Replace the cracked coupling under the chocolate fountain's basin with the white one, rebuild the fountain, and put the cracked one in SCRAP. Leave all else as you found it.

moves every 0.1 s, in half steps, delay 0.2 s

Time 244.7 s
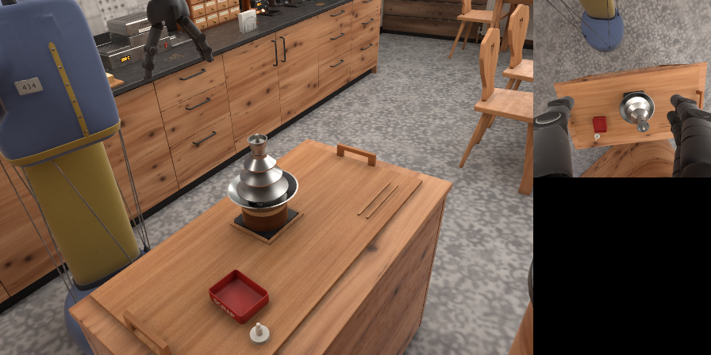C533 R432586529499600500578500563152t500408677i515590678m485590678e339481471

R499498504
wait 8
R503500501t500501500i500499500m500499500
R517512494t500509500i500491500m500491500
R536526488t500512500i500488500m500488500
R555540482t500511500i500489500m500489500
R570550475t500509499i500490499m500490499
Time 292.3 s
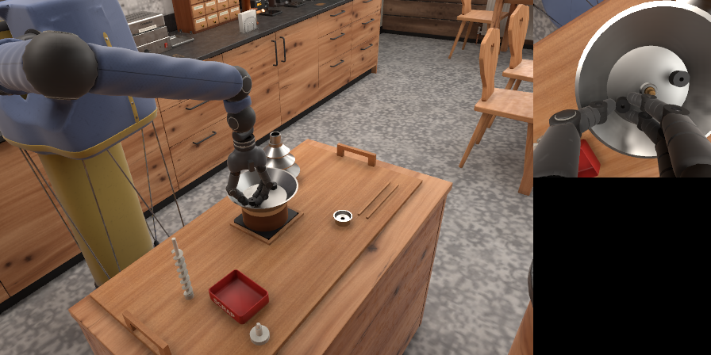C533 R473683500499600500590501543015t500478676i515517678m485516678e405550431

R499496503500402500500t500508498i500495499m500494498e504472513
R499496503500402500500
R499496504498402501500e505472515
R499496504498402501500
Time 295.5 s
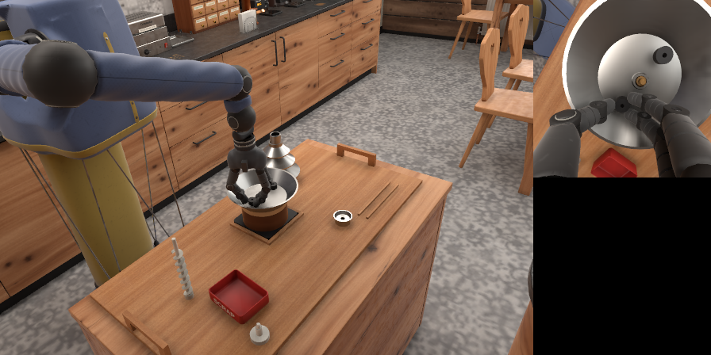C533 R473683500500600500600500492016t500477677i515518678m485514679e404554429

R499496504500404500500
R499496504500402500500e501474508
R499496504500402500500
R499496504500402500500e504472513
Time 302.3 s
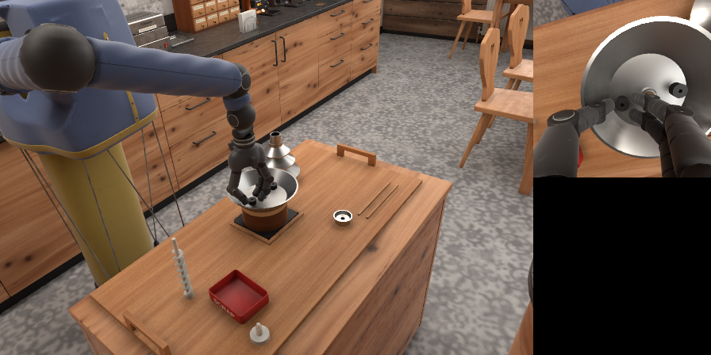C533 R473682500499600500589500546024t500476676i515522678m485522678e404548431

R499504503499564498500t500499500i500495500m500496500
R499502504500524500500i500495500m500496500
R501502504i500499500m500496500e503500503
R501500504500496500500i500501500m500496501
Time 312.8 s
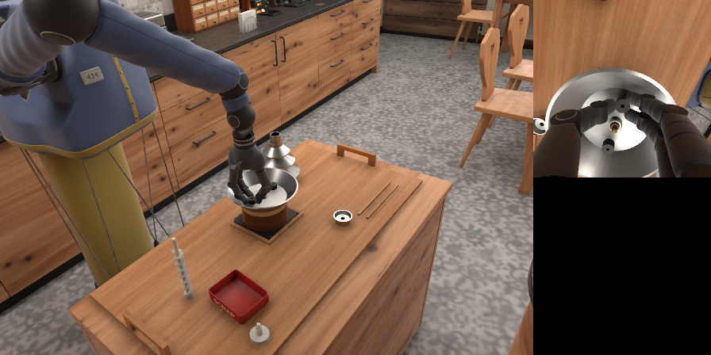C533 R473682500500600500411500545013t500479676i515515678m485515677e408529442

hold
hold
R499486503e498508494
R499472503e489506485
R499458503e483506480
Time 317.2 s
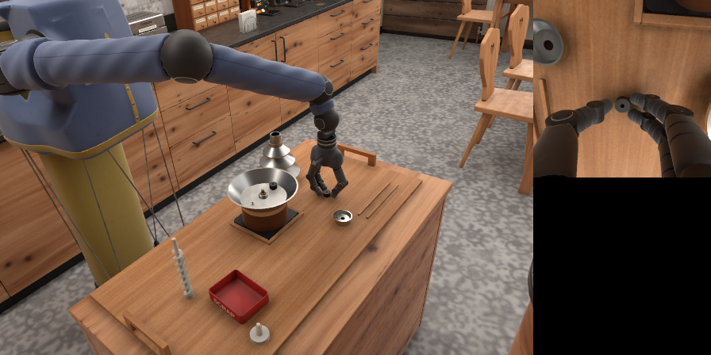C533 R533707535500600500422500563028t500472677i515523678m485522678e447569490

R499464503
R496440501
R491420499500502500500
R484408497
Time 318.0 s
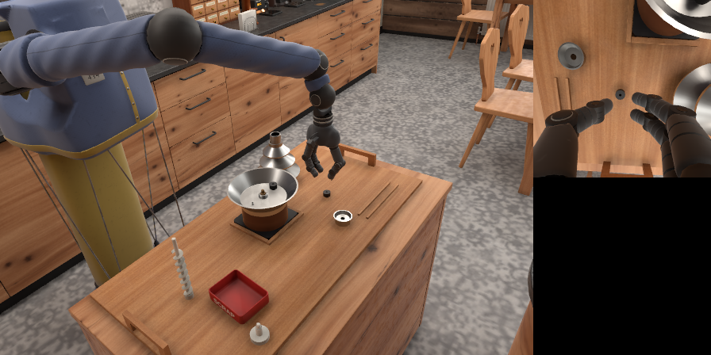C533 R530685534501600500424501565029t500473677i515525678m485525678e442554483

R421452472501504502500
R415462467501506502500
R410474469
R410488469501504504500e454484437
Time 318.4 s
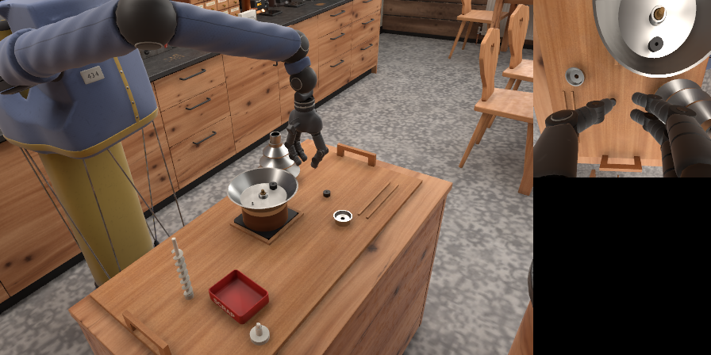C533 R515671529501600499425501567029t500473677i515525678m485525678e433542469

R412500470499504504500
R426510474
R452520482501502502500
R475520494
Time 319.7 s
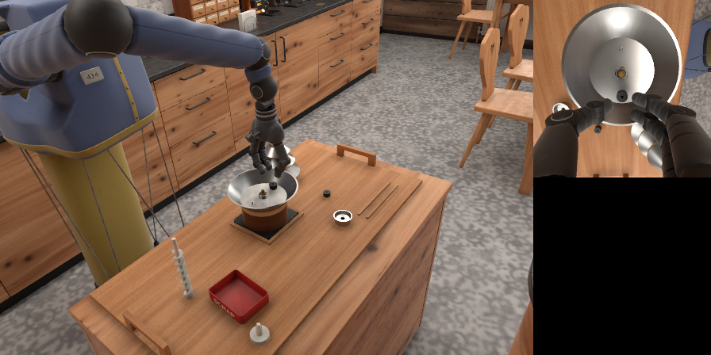C533 R489671519500600500428500570029t500473677i515525678m485525678e418539449

R500546506
R501542502t500505500i500496500m500496500
R501532502499500498500i500495500e509522503
R499520503t500506500i500495500m500496500
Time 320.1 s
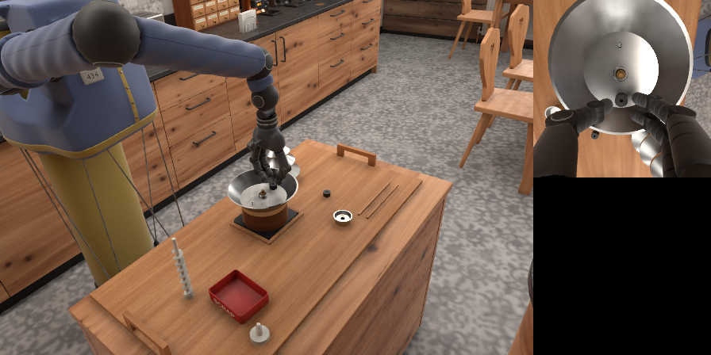C533 R489679519499600500428500570029t500473677i515525678m485525678e420544450

R497508503t500505500i500495500m500496500
Rt500501500i500495500m500496500
Rt500500499i500495500m500496500
Ri500495500m500496500
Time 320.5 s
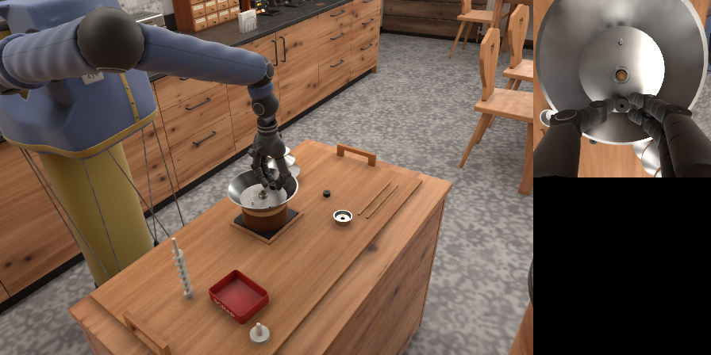C533 R489683519500600500428500570020t500477677i515519678m485520678e422547450

Ri500495500m500496500
R499498503500494500500i500495500m500496500
R501498502500460500500i500499500m500495500
R501498502498422501500t500501500m500495500
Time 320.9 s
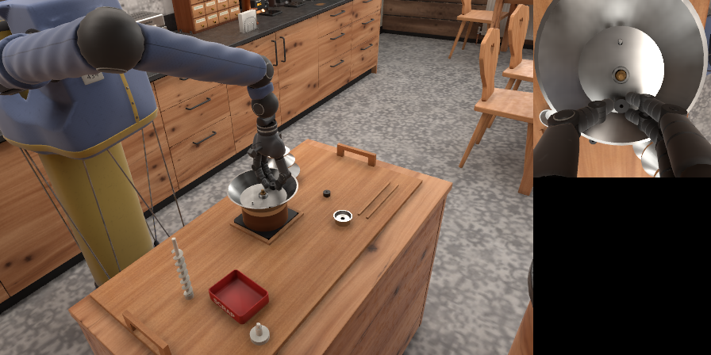C533 R489683519500600500428500569017t500476677i515515679m485516678e422547450

R501498502498406501500t500502500i500497499m500500499e506466523
R499498503498402501500t500505498i500492497m500499499
R501496502498402501500t500508497i500489496m500497498
R501496502500402500500t500509497i500489496e503466522
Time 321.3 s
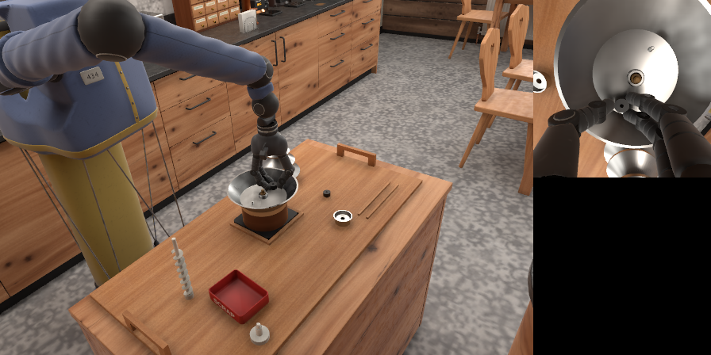C533 R489683519500600500402500519016t500476677i515515679m485513678e422542453

R501496502500402500500m500495498
R501496502500404500500i500489496
R501496502500402500500e503466528
R501496502500398500500
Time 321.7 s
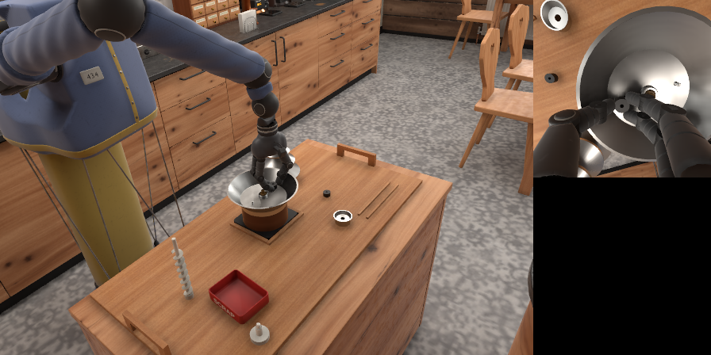C533 R489683519500600500415500447013t500478676i515515679m485513677e423534459

R501496504497398499500
R501496504497398499500
R501496504500398500500e507468540
R501494504501398502500
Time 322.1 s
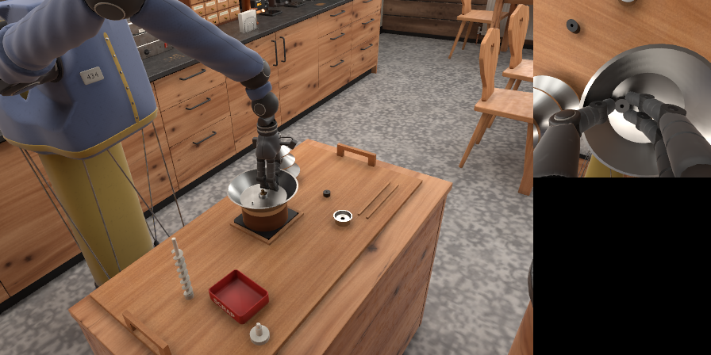C533 R489683519500600499476499403013t500478676i515515679m485513677e424525466

R502496506500398500500
R502496506500398500500t500507498m500496499
R500494506500424500500t500503499i500495498m500498499
R500492506500466500500t500499500i500501500m500500499e502498506
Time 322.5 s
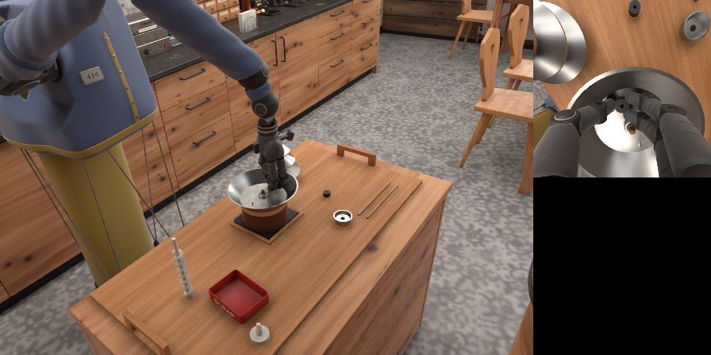C533 R489683519500600500551500414013t500478676i515514679m485513677e425518474

R500492506500518500500t500498500i500502500m500501500e497532459
R500492506502566499500t500497500i500502500m500502500e494570418
R499492503501594497500t500496500i500503500m500502500e493570422
R498492501500602500500t500498500m500501499e496552451
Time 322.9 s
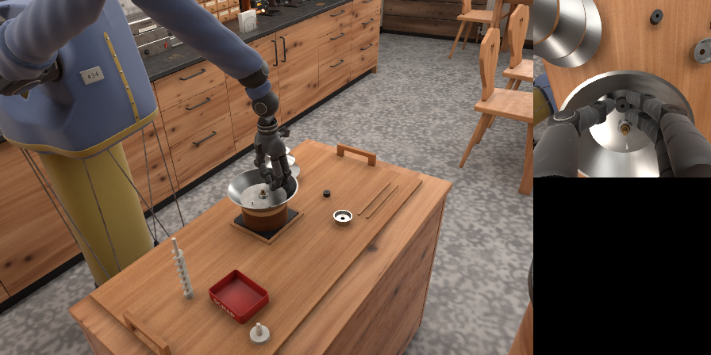C533 R489683519500600500560500420017t500476677i515516679m485516678e424517474

R499494504500602500500t500501500e499544466
R500496506500600500500i500505499m500505500
R499498504500598500500t500502500
R499500503500598500500e499542473
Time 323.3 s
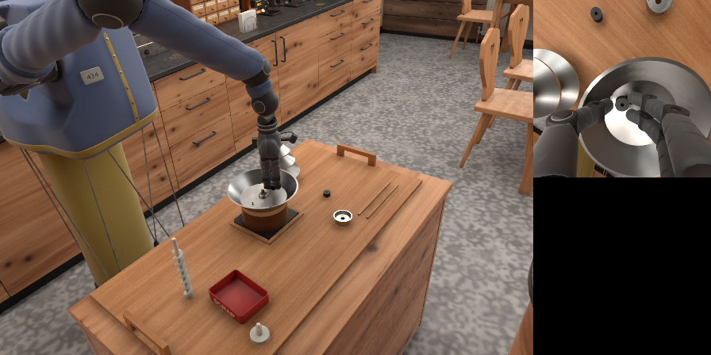C533 R489682519500600500489500401021t500475677i515519679m485517677e423528462

R499498503500598500500i500501500
R499498503500598500500m500501500
R499498503500596500500e499538477
R499498503499596498500
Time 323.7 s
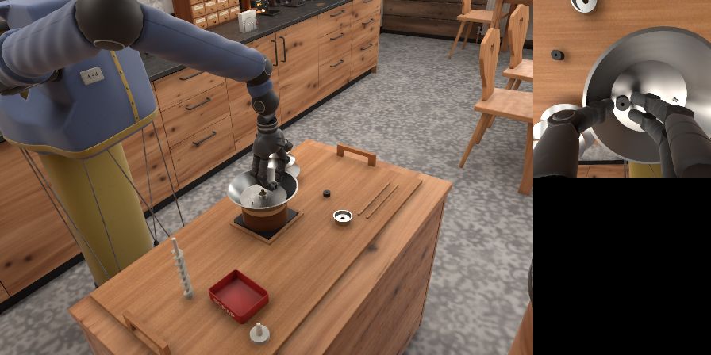C533 R489681519500600500424500435024t500476676i515523678m485522678e422537455

R499498504499598498500
R499502503500598500500e498538482
R501502502502596499500t500504500i500495500m500496500
R501502502500596500500t500505500i500494500
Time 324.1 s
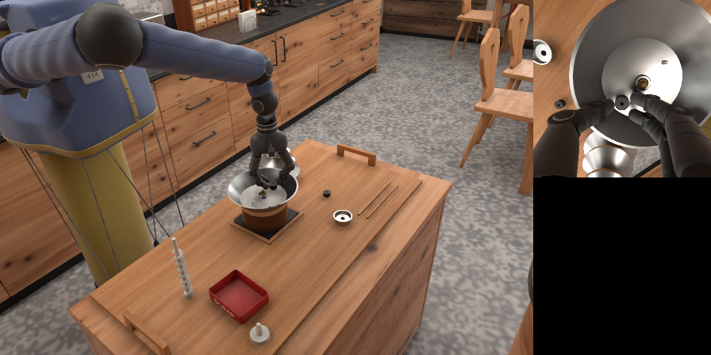C533 R489682519500600500400500504024t500476677i515523678m485522678e421545450

R497504503500592500500t500505500m500496500e500538487
R497504503500560500500t500499500i500494500m500496500
R497502503500522500500t500499500i500494500m500496501
Ri500498499m500496500
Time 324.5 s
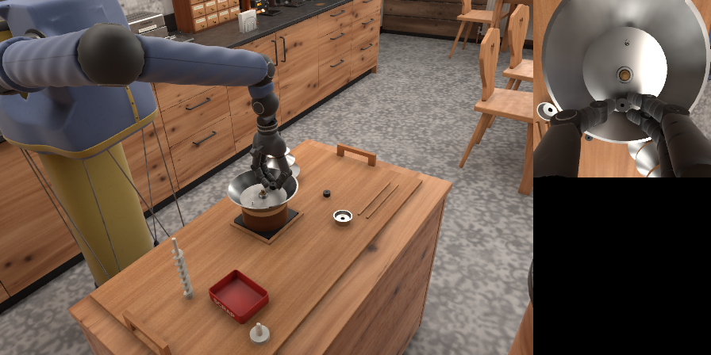C533 R489683519500600500426500567017t500478677i515517678m485518678e421553447

R499500504500494500500i500500499m500495500
R499500503498462501500m500494499
R499498503498424501500t500504498i500496499m500498499e504476513
R499498503500406500500t500508497i500493498m500497498
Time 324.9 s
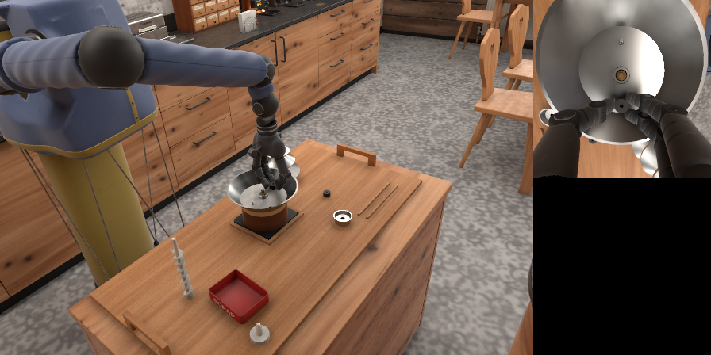C533 R489683519500600500425500566016t500476677i515515678m485514678e421554447

R499498503500404500500t500511496i500490497m500496498
R499496503498402501500m500495498e504466520
R501496502498402501500i500492498
R501496504500402500500e504468520
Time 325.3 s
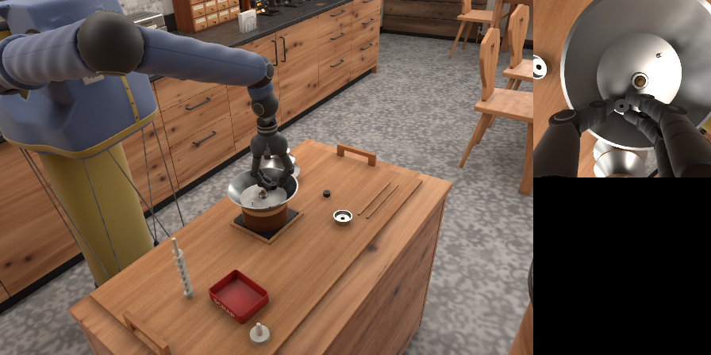C533 R489683519500600500400500502014t500477677i515514678m485513678e421548449

R499496503500402500500i500492497
R499496503500404500500
R499496503498404501500e504466526
R499496504500402500500
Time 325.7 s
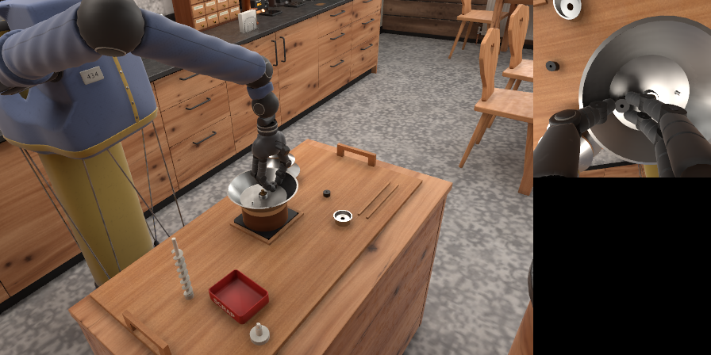C533 R489683519500600500426500433013t500478676i515514678m485514678e422540454

R499496504500402500500
R499496504500402500500e506466530
R499496504500400500500
R501496504500398500500
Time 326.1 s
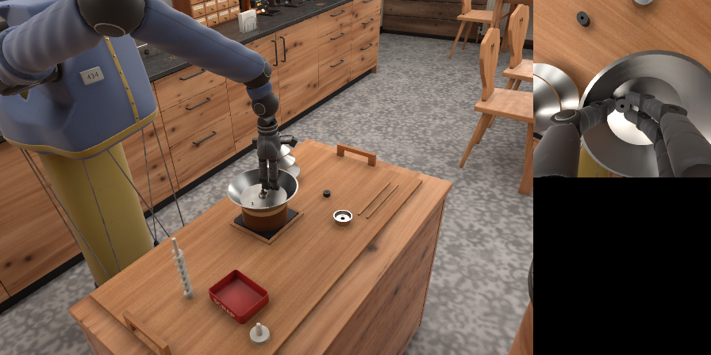C533 R489683519500600500490500400013t500479676i515515678m485514678e423532460

R501496502500398500500
R499496504500414500500e505472534
R499496504500454500500
hold
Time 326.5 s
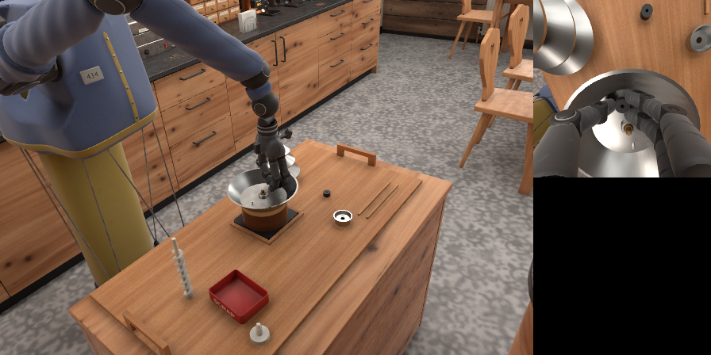C533 R489683519500600500562500421013t500479676i515515678m485514678e424523467

hold
Rt500507498i500492498
R501494502500508500500t500503499i500497499m500498499
R501492504500544500500t500499500i500501500m500501500
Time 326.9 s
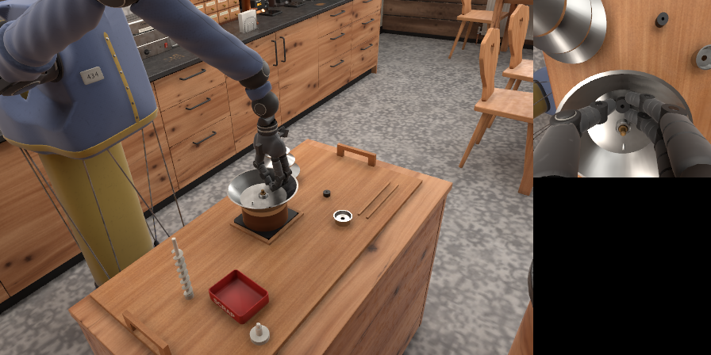C533 R489683519500600500571500430013t500479676i515515678m485514678e424521470

R499490504499582498500t500498500i500502500m500502500
R499490503499600498500t500497500i500503500m500502500
R498492501500604500500t500497500i500504500m500502500e497538465
R499496503502600499500t500499500m500502500e498540469
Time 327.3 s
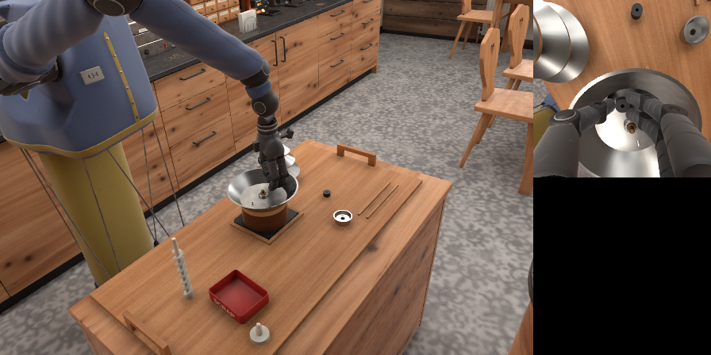C533 R489682519500600500536499407017t500477677i515516679m485517679e423524466

R499498503500598500500t500501500i500505500m500505500
R499500503500598500500
R499498503500598500500
R499498503500596500500e499536477
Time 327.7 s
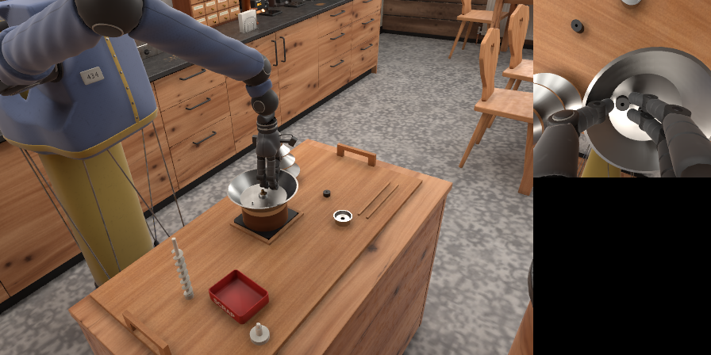C533 R489681519500600500461500408022t500476677i515520679m485520678e422532459

R499498503500596500500
R499498504500598500500
R499498503500598500500e500540481
R499500503499596498500
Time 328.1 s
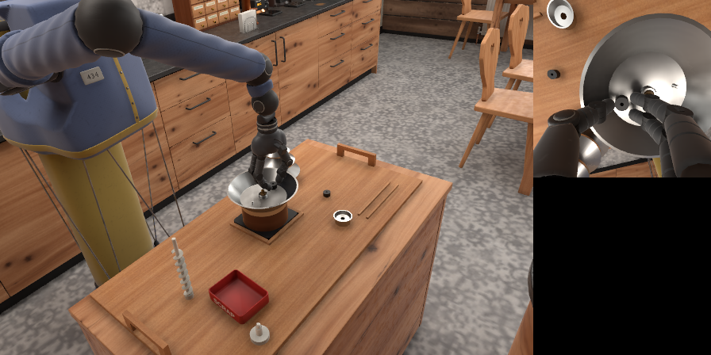C533 R489681519500600500409500459024t500476677i515522679m485523678e422540453

R501500502499596498500
R499504503500598500500t500505500i500494500m500494500e499538484
R499504503502598499500t500501500
R499504504500578500500i500494500m500494500
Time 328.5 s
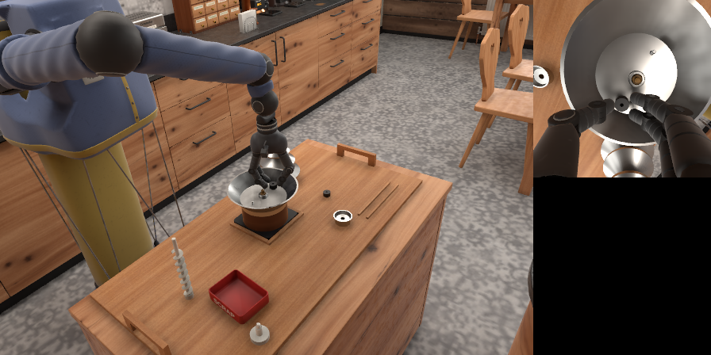C533 R489682519500600500405500531024t500476677i515522679m485522678e421548449

R499504503500538500500i500493499m500494499
R497500505500510500500i500494500m500494500
R497498503i500499500m500494500
R499498503500480500500t500505499i500498499m500499499
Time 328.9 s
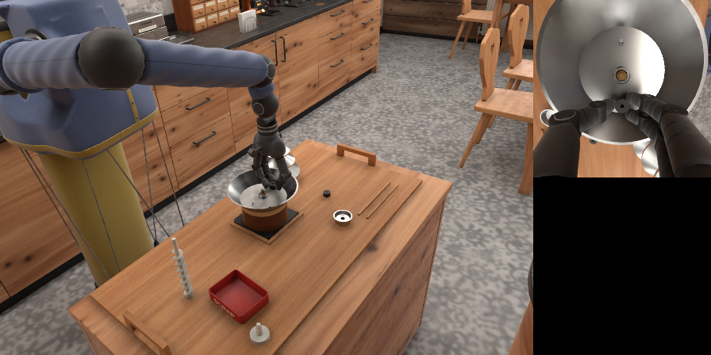C533 R489683519500600500429500570016t500477677i515515679m485516678e421554446

R501498502498442501500t500509497i500496498m500497498e504478511
R501498502498412501500i500495498
R499498503498404501500t500509497i500495498m500495498
R499496503500402500500t500509497i500494497e503468516
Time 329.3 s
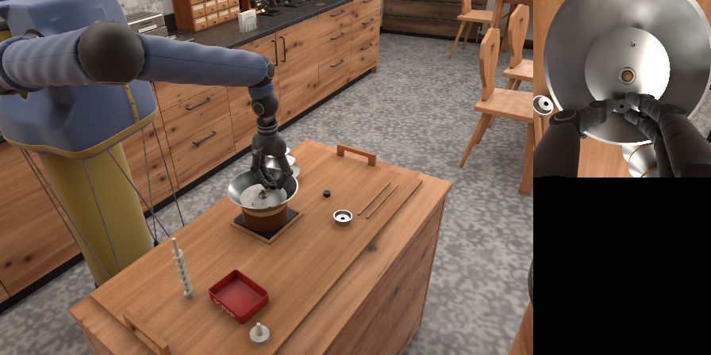C533 R489683519500600499412500547014t500478677i515514678m485514678e421552448

R499498503500402500500m500494497
R499496503500402500500
R499496503498404501500e503466520
R499496503498404501500
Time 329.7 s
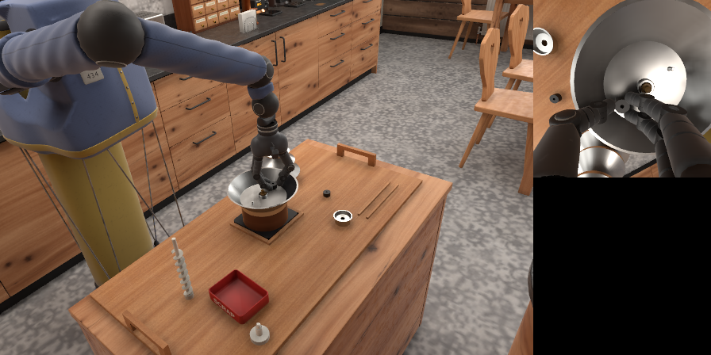C533 R489683519500600500403500474013t500478677i515514678m485514678e422544451

R499496504498402501500
R499496503500402500500
R499496503500402500500e504466526
R499496503500402500500
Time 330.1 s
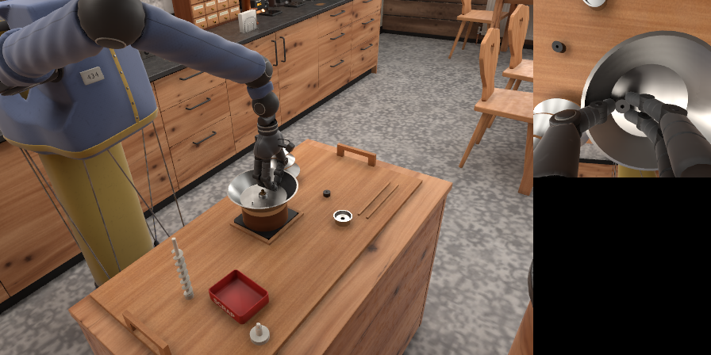C533 R489683519500600499447499415014t500478676i515514678m485514678e423537456

R499496503498402501500
R499496503498400501500
R499496503498398501500e504464537
R499496503500400500500t500507497i500494498m500495498
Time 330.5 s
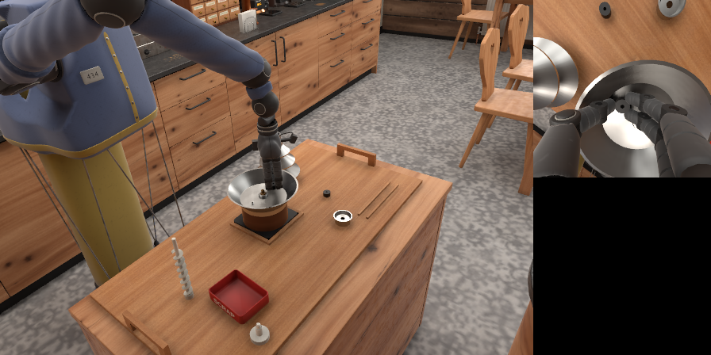C533 R489683519500600499519499402013t500479676i515514678m485515678e423528463

R499496503500434500500t500503499i500498499m500498499
R501494502t500499500i500501500m500501500
R501492502500530500500t500498500i500502500m500502500
R501490502500576500500t500497500i500503500m500503500e499528473
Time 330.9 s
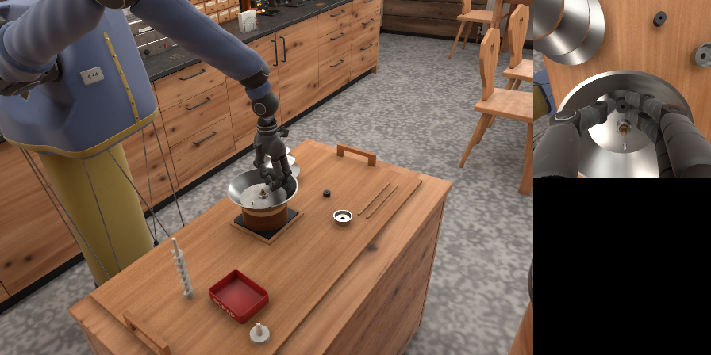C533 R489683519500600500570500429014t500478676i515515678m485515678e424521469

R499492503500598500500t500497500i500503500m500503500e497534467
R499494503502602499500m500502500e497538465
R497496503502600499500t500501500i500505500m500504500
R499496503500600500500
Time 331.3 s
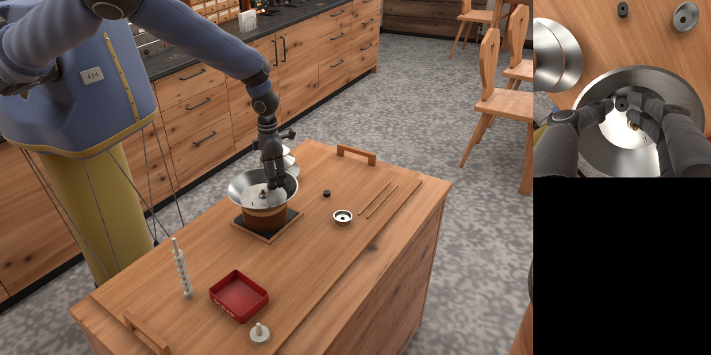C533 R489682519500600500521500402021t500475677i515518678m485518678e423525465

R499498504500598500500m500503500
R499498504500596500500e501538477
R499500503500596500500
R499498503500598500500
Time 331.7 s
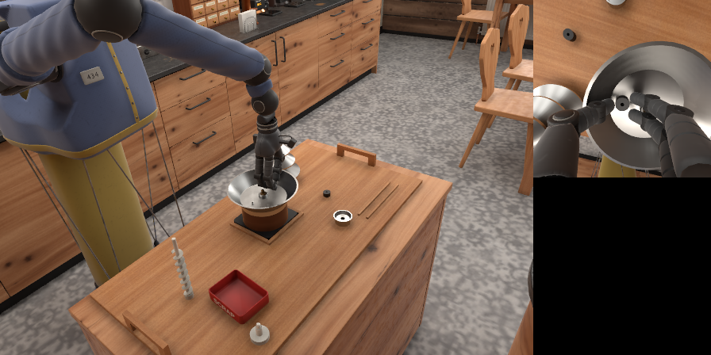C533 R489681519500600500448500415023t500476676i515522678m485522678e422534457

R499498503500598500500e499540479
R501498502500596500500
R499500504500596500500
R499500503500598500500e499536484
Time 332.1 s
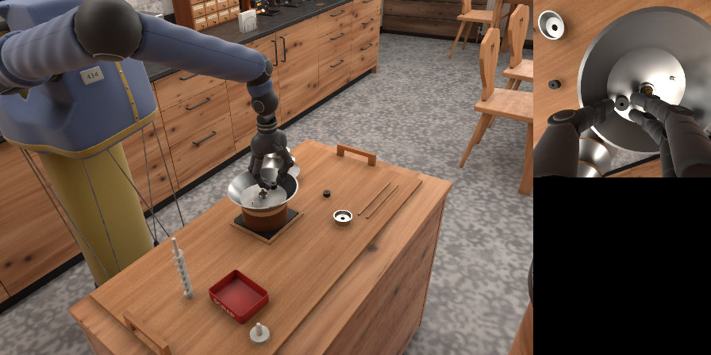C533 R489681519500600500404500473024t500476676i515522678m485522678e421541452

R499502503500598500500t500505500i500495500m500495500
R499502503500598500500t500500501
R499504503500584500500t500499500i500495500
R499504503500546500500i500495500m500495500
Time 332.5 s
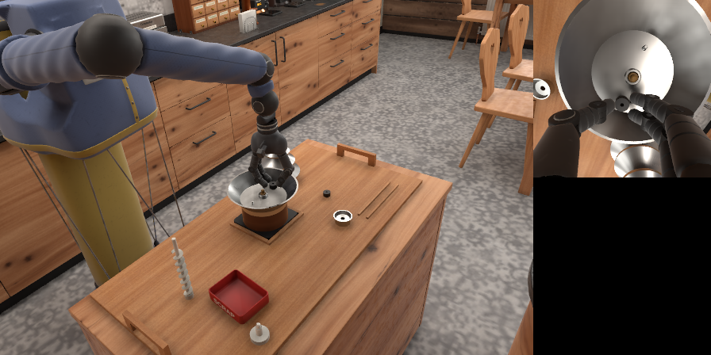C533 R489682519500600500411500545020t500478677i515521678m485521678e421549448

R499502503500514500500i500495500m500495500
R499500503i500495500m500495500
R499498504498488501500i500495500m500499500e505492509
R499498503498450501500t500503499i500498499m500498499
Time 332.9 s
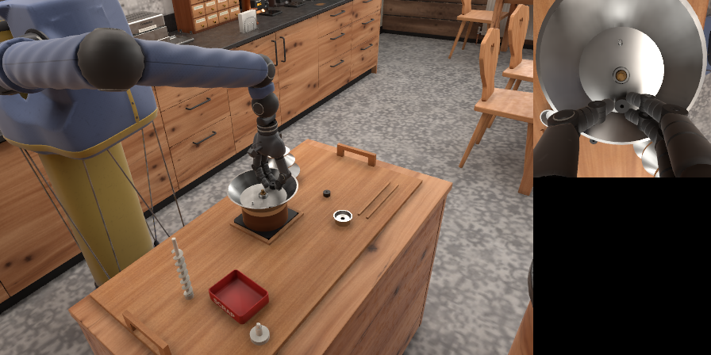C533 R489683519500600500429500570017t500476677i515515678m485515678e421555446

R501498502498416501500t500507498i500497498m500497498
R499498503500404500500t500510497i500494497m500495498e503470514
R499496503500402500500i500493497m500495498
R499496503500402500500m500495498
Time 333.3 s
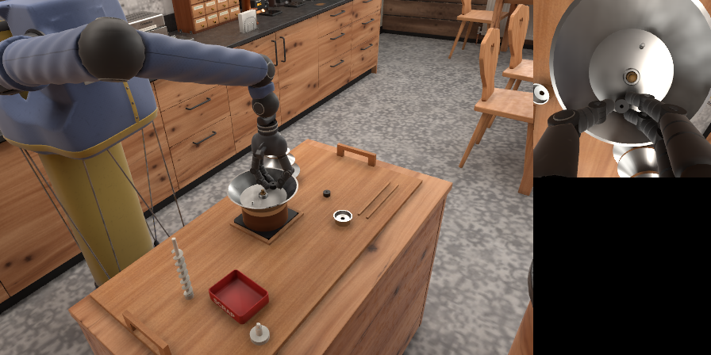C533 R489683519500600499406500533015t500477676i515514678m485514677e421551448

R499496503500404500500e504468520
R499496503498404501500
R499496503497402499500i500493497
R499496504500402500500
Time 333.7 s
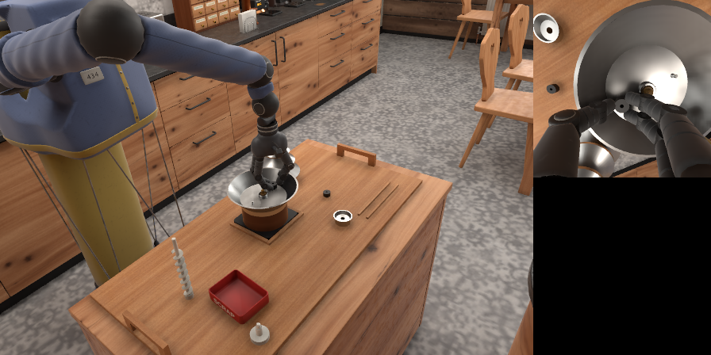C533 R489683519500600500408500460014t500478676i515514678m485513677e422543452

R501496502500402500500e504466524
R499496503500402500500
R499496503498404501500
R499496503498402501500
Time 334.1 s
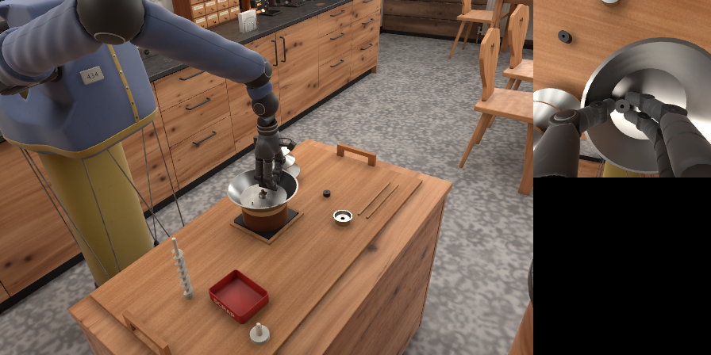C533 R489683519500600500460500408013t500478676i515514678m485514677e423535457

R499496504500398500500e503462533
R499496504500398500500
R501494502498400501500
R501496502498426501500
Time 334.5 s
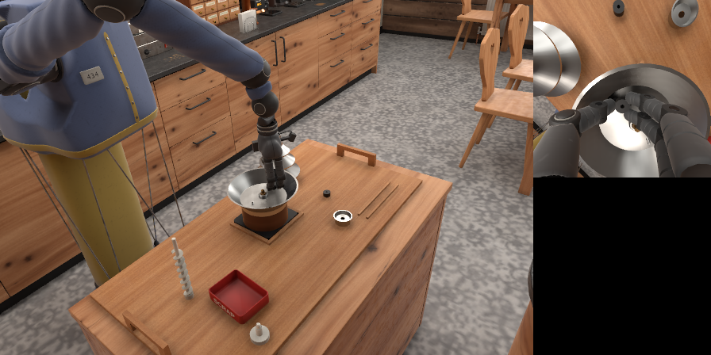C533 R489683519500600500534500406013t500478676i515515678m485514677e424526464

R499496503500466500500
hold
hold
R499494504t500505498i500494498m500496499
